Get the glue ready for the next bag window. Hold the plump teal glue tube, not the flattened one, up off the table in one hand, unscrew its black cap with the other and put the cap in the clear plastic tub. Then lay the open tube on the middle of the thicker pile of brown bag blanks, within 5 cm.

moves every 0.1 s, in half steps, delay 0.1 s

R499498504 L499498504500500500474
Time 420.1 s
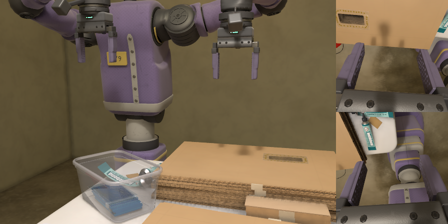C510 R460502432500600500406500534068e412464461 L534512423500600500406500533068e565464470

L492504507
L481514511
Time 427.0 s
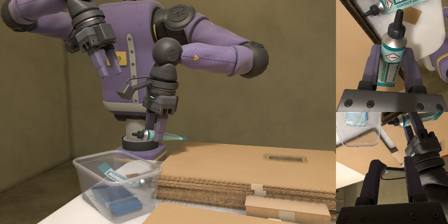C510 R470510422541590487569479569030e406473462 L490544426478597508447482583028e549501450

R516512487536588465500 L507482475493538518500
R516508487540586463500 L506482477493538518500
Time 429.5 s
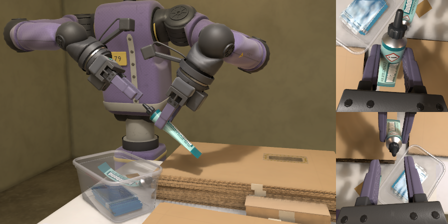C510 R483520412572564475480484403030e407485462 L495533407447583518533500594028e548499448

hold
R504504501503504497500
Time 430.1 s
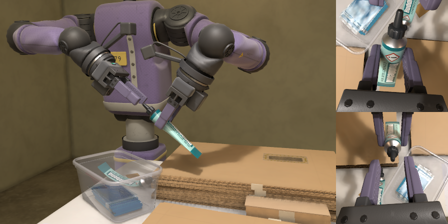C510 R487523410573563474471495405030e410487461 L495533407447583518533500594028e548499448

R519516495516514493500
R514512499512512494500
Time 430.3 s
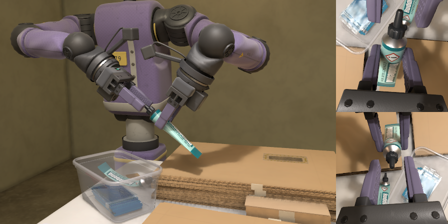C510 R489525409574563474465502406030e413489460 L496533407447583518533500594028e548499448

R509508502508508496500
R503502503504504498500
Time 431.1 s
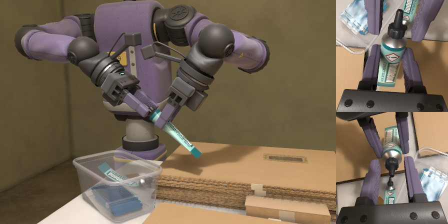C510 R490527409574562474462507408030e414489460 L495533407447583518533500594028e548499448

hold
R499498504500500500495
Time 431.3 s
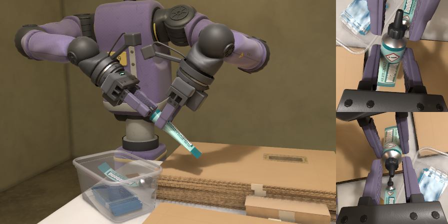C510 R490527409574562474462507408025e414489460 L495533407447583518533500594028e548499448

hold
R499498504500500500495
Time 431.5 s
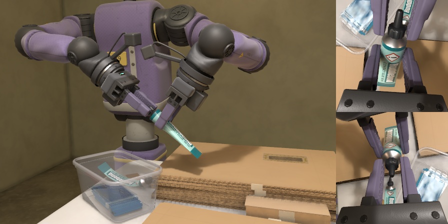C510 R490527409574562474462507408020e414489460 L495533407447583518533500594028e548499448

hold
R499498504498500499495
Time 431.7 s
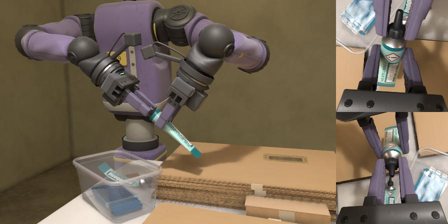C510 R490527409574562474462507408016e415489460 L495533407447583518533500594028e548499448

hold
R499498504497498500495
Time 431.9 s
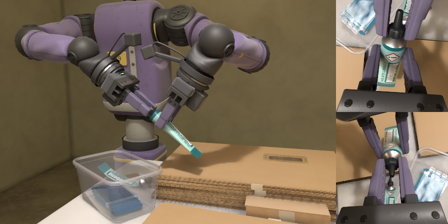C510 R490527409574562474462507408016e414489460 L495533407447583518533500594028e548499448

R499496504488490506500
R496496505474480510504
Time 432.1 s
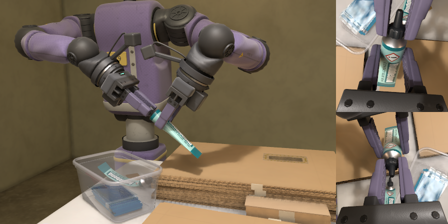C510 R490527409574562474463506407016e414489460 L495533407447583518533500594028e548499448

R498496506452460518500
R499498504431442524500
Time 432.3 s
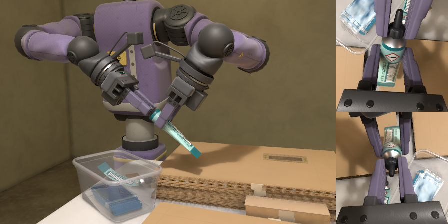C510 R490527409574562474473491404015e414490460 L495533407447583518533500594028e548499448

R497498503422434527500
R497498503421434528500
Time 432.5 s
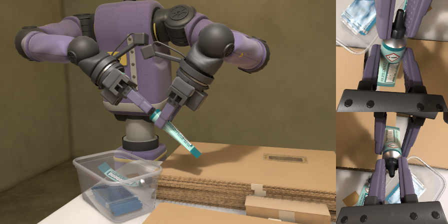C510 R490527409574562474499463407015e414491460 L495533407447583518533500594028e548499448

R497498503421434528500
R499496504421434528500
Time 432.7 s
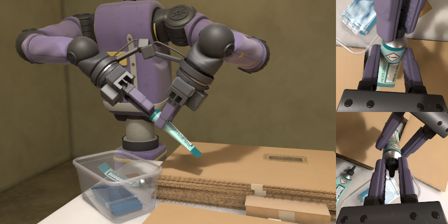C510 R490527409574563474526439425015e415492460 L495533407447583518533500594028e548499448

R499496504421434528500
R499496504419434527500
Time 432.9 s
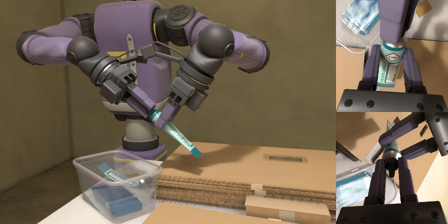C510 R490527409574563475549425456015e415493460 L495533407447583518533500594028e548499448

R499498504419434527500
R497498503421434528500
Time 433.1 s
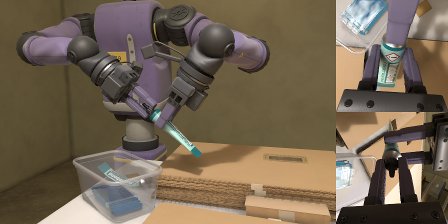C510 R490526409574562474563423494015e415494461 L496533407447583518533500594028e548499448

R499498504421434528500
R499496504421434528500
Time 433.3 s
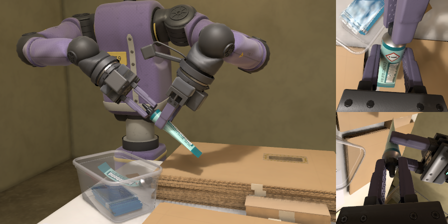C510 R490527409573563474568434533015e415494461 L496533407447583518533500594028e548499448

R499496504421434528500
R499498504421432528500
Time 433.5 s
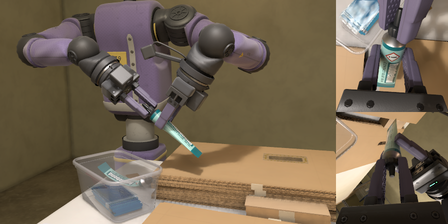C510 R490526409573563474561456566015e415495461 L495533407447583518533500594028e548499448

R499498504421432528500
R499498504421434528500
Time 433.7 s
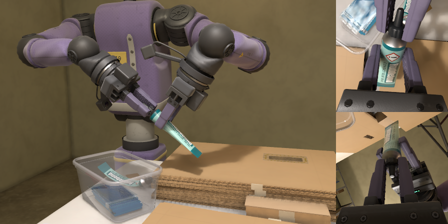C510 R490526409573563474544485589015e415495461 L496533407447583518533500594028e548499448

R499498504421434528500
R497498503421432528500
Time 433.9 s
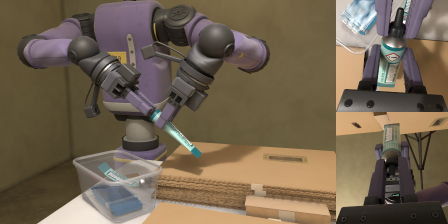C510 R490526409573563474520517596015e415495461 L496533407447583518533500594028e548499448

R497498503421432528500
R499498504421434528500
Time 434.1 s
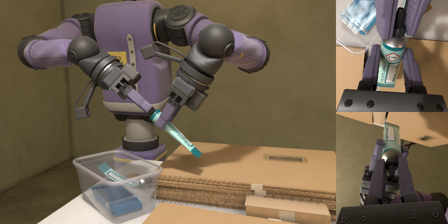C510 R490526409574563474492546588015e415496461 L495533407447583518533500594028e548499448

R500498503421434528500
R500498503421434528500
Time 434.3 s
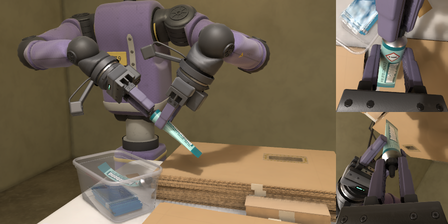C510 R490527409574563474466567566015e415496461 L496533407447583518533500594028e548499448

R500498503421434528500
R499498504421434528500
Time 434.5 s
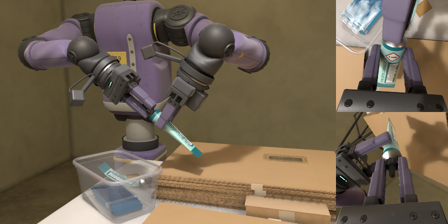C510 R490527409574562474446578532015e415496461 L496533407447583518533500594028e548499448

R499498504421434528500
R500498503425436526500
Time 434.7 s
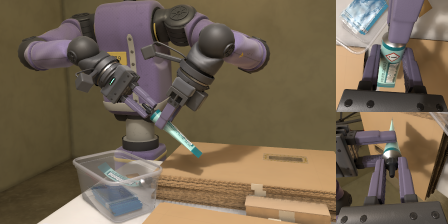C510 R490527409574562474434575493015e415497461 L496533407447583518533500594028e548499448

R500496503442452520500
R499496504464470512512
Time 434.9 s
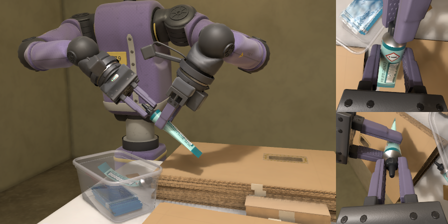C510 R490526409574562474433562460015e415497461 L496533407447583518533500594028e548499448

R499498504482486506500
hold
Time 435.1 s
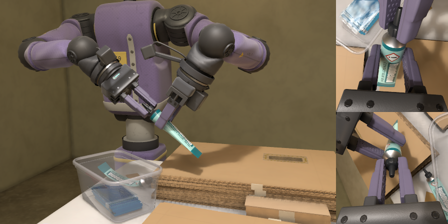C510 R490526409574562474435555447015e415497461 L496533407447583518533500594028e548499448

hold
R499498504505504497500
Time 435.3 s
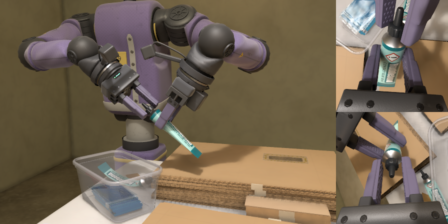C510 R490526409574562474435554446027e415497461 L495533407447583518533500594028e548499448

R499498504533526488500
R497498503562552478500
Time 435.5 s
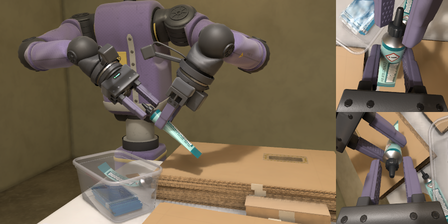C510 R490526409574562474434558452027e415497461 L495533407447583518533500594028e548499448

R497498503573562474500
R498498506575564474500
